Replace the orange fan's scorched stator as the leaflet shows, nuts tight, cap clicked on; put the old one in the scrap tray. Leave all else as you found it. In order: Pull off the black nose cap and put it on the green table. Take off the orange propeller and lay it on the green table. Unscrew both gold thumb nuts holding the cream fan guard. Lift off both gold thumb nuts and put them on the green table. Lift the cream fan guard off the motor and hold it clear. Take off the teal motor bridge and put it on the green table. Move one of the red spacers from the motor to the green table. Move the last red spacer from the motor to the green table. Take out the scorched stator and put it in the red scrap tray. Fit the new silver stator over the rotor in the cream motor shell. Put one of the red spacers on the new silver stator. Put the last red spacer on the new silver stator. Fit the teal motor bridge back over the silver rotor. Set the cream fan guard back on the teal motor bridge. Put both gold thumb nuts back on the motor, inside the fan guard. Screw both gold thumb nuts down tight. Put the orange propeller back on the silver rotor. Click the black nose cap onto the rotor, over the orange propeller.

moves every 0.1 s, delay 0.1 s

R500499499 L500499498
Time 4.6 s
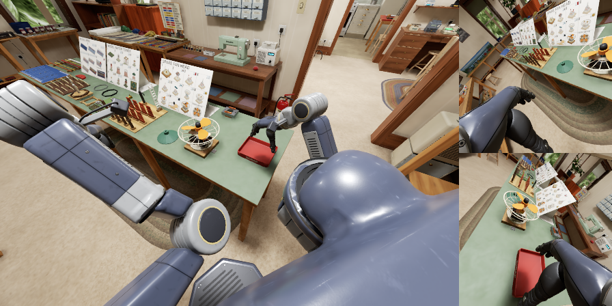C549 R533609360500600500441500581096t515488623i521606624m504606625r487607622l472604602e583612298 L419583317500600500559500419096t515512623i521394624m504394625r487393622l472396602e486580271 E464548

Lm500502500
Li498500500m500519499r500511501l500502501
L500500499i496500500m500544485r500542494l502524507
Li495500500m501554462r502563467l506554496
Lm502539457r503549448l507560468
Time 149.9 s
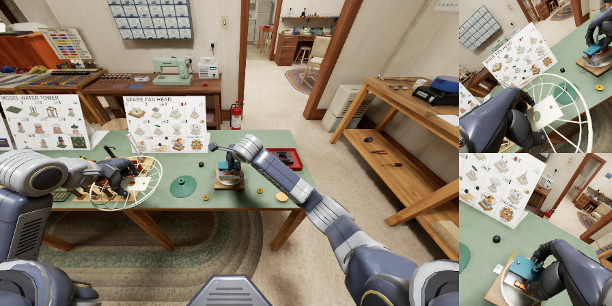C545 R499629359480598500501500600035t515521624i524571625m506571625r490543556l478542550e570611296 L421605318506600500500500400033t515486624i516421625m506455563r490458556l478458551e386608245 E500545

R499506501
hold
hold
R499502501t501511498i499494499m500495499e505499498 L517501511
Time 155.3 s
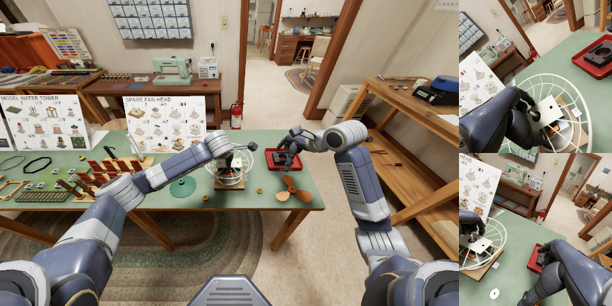C545 R550608351470595500499500600072t515488623i515605624m506543575r490540566l478539560e594613277 L498626358506600500501500400033t515486624i516421625m506455563r490458556l478458551e423597305 E500545

L499507501
L499506501
hold
hold
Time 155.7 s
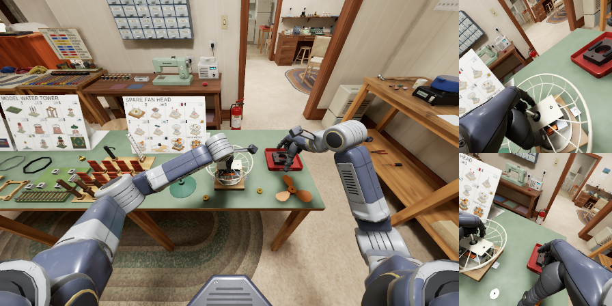C545 R550609351470595500499500600072t515488623i515605624m506543575r490540566l478539560e594613277 L499628358506600500501500400033t515486624i516421625m506455563r490458556l478458551e423598304 E500545

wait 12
L499504501
L499507500
L499506500
hold
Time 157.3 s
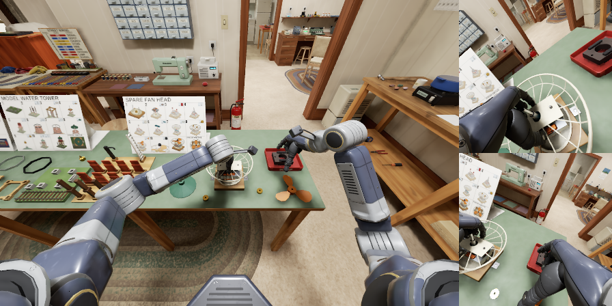C545 R550609351470595500499500600072t515488623i515605624m506543575r490540566l478539560e594613277 L499630358506600500501500400033t515486624i516421625m506455563r490458556l478458551e423599304 E500545

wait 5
Lr500499499
Lt501489499i501512499m500500501r500499500
Lt500502501i499498501m500501505r500502503l501501503
Lt500516501i499484501m500499508r500502506l501503505
Lt500519500i500481500m500501509l500501504
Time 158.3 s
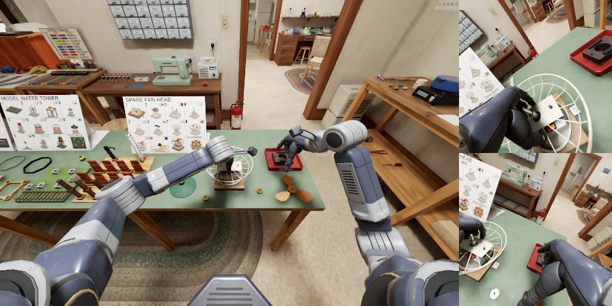C545 R550609351470595500499500600072t515488623i515605624m506543575r490540566l478539560e594613277 L499630358506600500501500400033t515486624i516420626m506455563r490458556l478458551e423599304 E500545

L498502501t500519498i500481498m500501507l500501502
Lt500513497i500489497r500500502l500500502
Lt500503499i500498499r500500502
L499501501t500499500i500502500r500500502l500500502
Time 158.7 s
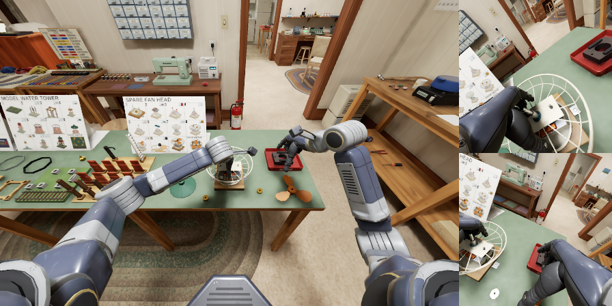C545 R550609351470595500499500600072t515488623i515605624m506543575r490540566l478539560e594613277 L498630358506600500501500400065t515508624i515398625m506457574r490460562l479461557e423599304 E500545

Lt500497501i500501500r500500502l500500502
Lr500500502
Lr500500502
Li500495498
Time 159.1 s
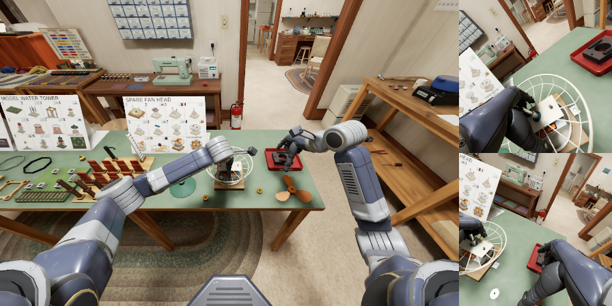C545 R550609351470595500499500600072t515488623i515605624m506543575r490540566l478539560e594613277 L498630358506600500501500400061t515507624i515404627m506457574r490460565l478461559e423599304 E500545

Li500495498
Li500494497
Lt500499500i499494497
L499499501i499495497
L499493501i500497499
L499488501i500498499
L499487501
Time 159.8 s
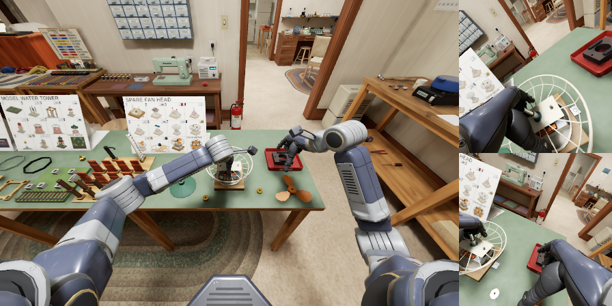C545 R550609351470595500499500600072t515488623i515605624m506543575r490540566l478539560e594613277 L498629358506600500501500400061t515505624i515403626m506457574r490460566l478461559e423598304 E500545

L497484501
L494478502e501486508
L492478502e500485507
L494488502
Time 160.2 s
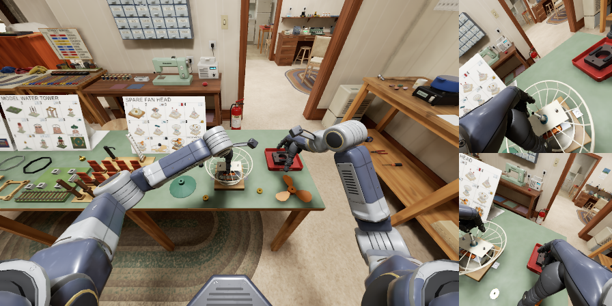C545 R550609351470595500499500600072t515488623i515605624m506543575r490540566l478539560e594613277 L498622358506600500501500400060t515505624i515405627m506457574r490460566l478461559e423594306 E500545

hold
L499502501
hold
hold
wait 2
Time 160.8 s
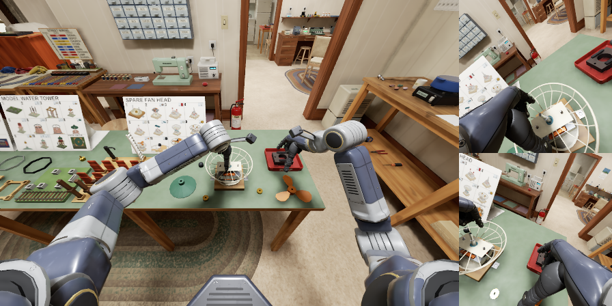C545 R550609351470595500499500600072t515488623i515605624m506543575r490540566l478539560e594613277 L496617358506600500501500400060t515505624i515405627m506457574r490460566l478461559e422593307 E500545

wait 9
R489517493500500503500t500509502i500490502 L482501486500500494500t500494500i500499499
R479533485500500506500t500516502i500484502 L465501471500500488500t500488500i500505499
R473538480500500506500t500514501i500485501 L458500464500500485500t500488500e458530458
R475537481500500506500t500508500i500490500 L459500464500501485500t500489500i500503498e463529451
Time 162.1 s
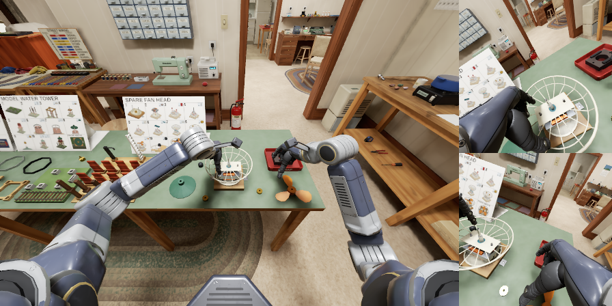C545 R545616347465594500499500600059t515495624i515595626m506543575r490540566l478539560e590620270 L489617352515599500501500400052t515499624i515407627m506457574r490460566l478461559e413599299 E500545

R481537485500500505500i500490500 L461501465499501486500t500489500i500506499e470530444
R487536490500500503500t500503498i500489499 L464504467499501486500t500489500i500510500e480531437
R492534496t500509500i500489500 L471515474499500489500t500491500i500511500e492530438
R497529500t500511500i500495500 L480526483499500493500t500498500i500511500e504528446
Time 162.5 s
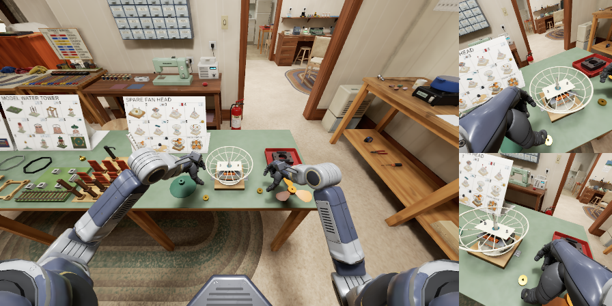C545 R538631341458591500500499600042t515505624i515580626m506543575r490540566l478539560e578632256 L474617336536593501501500400034t515485624i515416626m506457574r490460566l478461559e399613273 E500545

R499518502t500511500i500496500 L490535492t500499500i500505500e512524457
Rt500499500 L497541499500500499500t500502500i500501500e515519467
Rt500502500i500493499m500500499r500500499l501500499 L500540502t501495499i501505499m500500499r500500499e513514474
Rt500502500i500499500m500501500r500499500l501500500 L499533501t500498500i500502500m500499500r499500500e511510480
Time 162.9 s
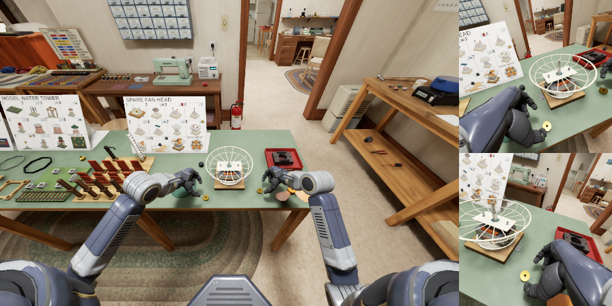C545 R537639341458591500499500600028t515516625i515574625m506543575r490540566l478539560e573634251 L469631331542591501501500400026t515482625i515425626m506457574r490460566l478461559e403624252 E500545

Rt500505500r500499500 L499519500t500496499i500505499m500500499r500500499e507505489
Rt500502499i500501500r500500501 Lt500501500i499499500m500500501r500500501e504502497
R499501501t500506499i500494499m500500499r500501499l500501499 Lt500501500
Rt500502500i500501500m500499500r500501500l500501500
